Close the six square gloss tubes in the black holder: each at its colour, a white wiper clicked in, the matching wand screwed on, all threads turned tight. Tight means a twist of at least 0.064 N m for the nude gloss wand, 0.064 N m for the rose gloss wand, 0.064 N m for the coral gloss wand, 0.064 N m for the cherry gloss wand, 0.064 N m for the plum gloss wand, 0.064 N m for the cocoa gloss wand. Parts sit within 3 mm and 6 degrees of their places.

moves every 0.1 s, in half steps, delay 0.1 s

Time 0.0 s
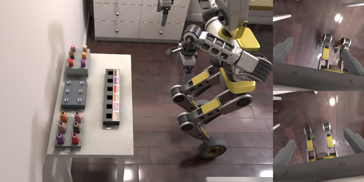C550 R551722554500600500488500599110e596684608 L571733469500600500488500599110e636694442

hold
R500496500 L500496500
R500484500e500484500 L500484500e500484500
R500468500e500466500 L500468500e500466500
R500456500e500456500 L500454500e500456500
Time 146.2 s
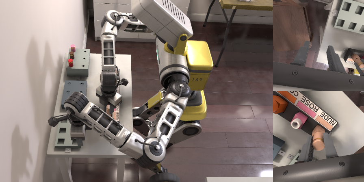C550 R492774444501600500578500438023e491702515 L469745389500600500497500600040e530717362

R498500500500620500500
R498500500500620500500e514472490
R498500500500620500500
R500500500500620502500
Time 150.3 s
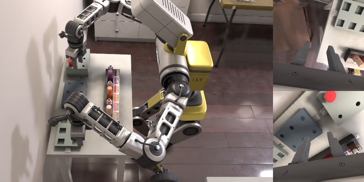C550 R450759502500600500530500595040e488708562 L469744389500600500497500600040e530717362

R446526573500446500500
R446540573e505516522
R467554547500496502500
R488560518
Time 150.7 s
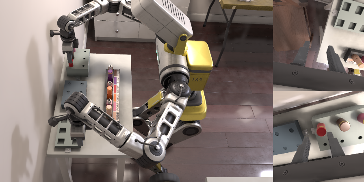C550 R438766517500600500498500600040e489712568 L468745389500600500497500600040e530717362

R500548500
R500530498
hold
R500504500
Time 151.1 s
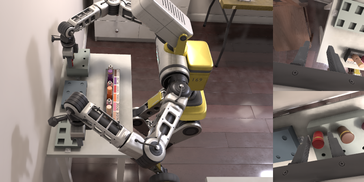C550 R438775518500600500497500600040e489716569 L469744389500600500497500600040e530717362

hold
hold
R500500500500500500480
hold
hold
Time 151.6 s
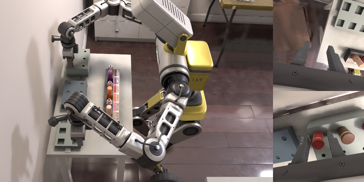C550 R438775518499600500497500600026e489717569 L469745389500600500497500600040e530717362

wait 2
R500500498500500500495
R500498498
R500496500
R500486500
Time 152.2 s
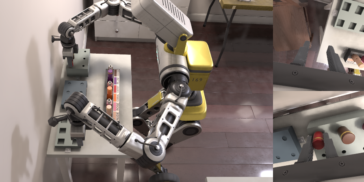C550 R438775518500600500497500600023e489717569 L469745389500600500497500600040e530717362

R500470500
R500442500
R500412500
R522410487502496498500
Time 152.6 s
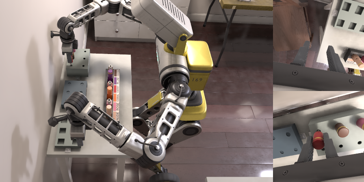C550 R438765518499600500497500600023e489713569 L468745389500600500497500600040e530717362

R559432465502488498500
R589460446500464500500
R601476440500432500500
R605486438500412498500
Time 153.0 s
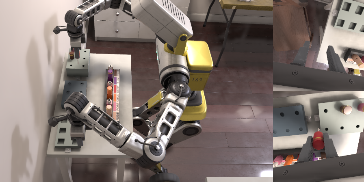C550 R449753511499600500485500599023e491706569 L469745389500600500497500600040e530717362

R606492436500404498500e496490486
R606498436500404498500e493492478
R603500438500406498500e489496468
R593504444500418498500e487502464
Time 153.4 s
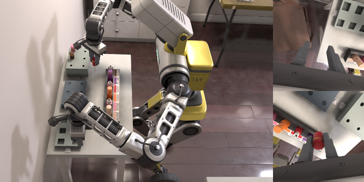C550 R475751496499600500420499560023e490704567 L469744389500600500497500600040e530717362

R577510454500434498500e487506464
R555512465500456498500e491504472
R535514479
R516512490
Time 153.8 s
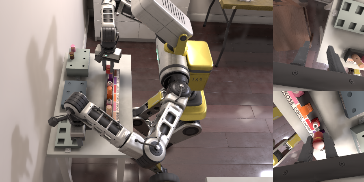C550 R489753487500600501402500521023e488705559 L469745389500600500497500600040e530717362

R506506496
R500502500498500500500
R500500500
hold
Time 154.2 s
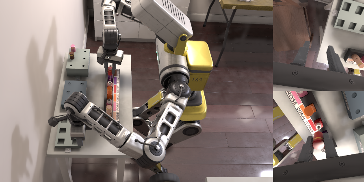C550 R491754486500600500402500521023e487705558 L469744389500600500497500600040e530717362

R500508500
R500524500
R500542500
R500554500
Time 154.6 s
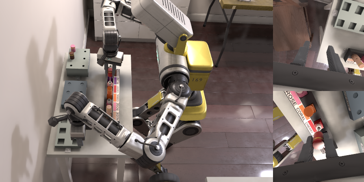C550 R491757486500600500402500521023e487707558 L469744389500600500497500600040e530717362

R500556500
R500554502
R498546500
R498532500
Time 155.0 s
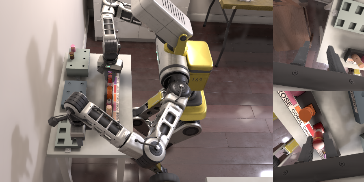C550 R491768486500600500402500521023e486713559 L469745389500600500497500600040e530717362

R500518500500526500500
R502506500500572500500
R500504500500604500500e500490496
R500504500500616500500
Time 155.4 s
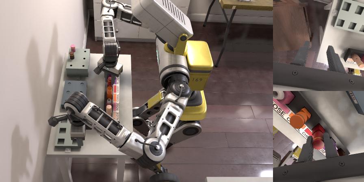C550 R491772486500600500410500544023e486715559 L469744389500600500497500600040e530717362

R500504500500618500500
R500504500500618500500e502490498
R502504500500618498500
R502504500500620500500
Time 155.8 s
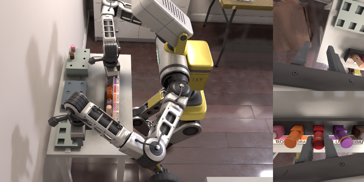C550 R491772486500600500485500599023e486712558 L469745389500600500497500600040e530717362

R500504500500620500500
R500504500500618498500
R500504500500618500500e502484500
R502504500500618500500
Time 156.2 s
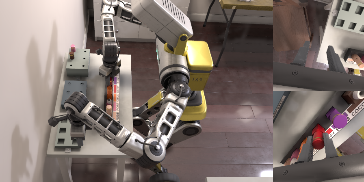C550 R491772486500600500566500575023e486711558 L469744389500600500497500600040e530717362

R502504500500618500500
R500504500500618500500
R500504500500618500500
R500504500498618500500
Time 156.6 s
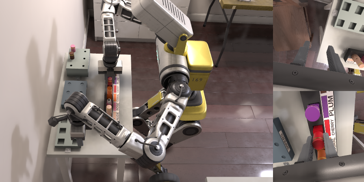C550 R491772486500600501600500498023e487708558 L469744389500600500497500600040e530717362

R500504500498620500500e504484498
R500504500500620500500
R500504498500618500500
R500504500500618500500
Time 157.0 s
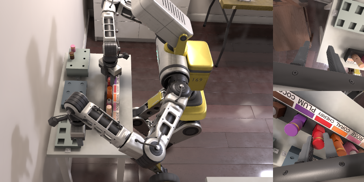C550 R491772487500600500570500429023e487705557 L469745389500600500497500600040e530717362

R500504500500618500500
R500504500500618502500e504480494
R500504500500618502500
R500504500500618500500
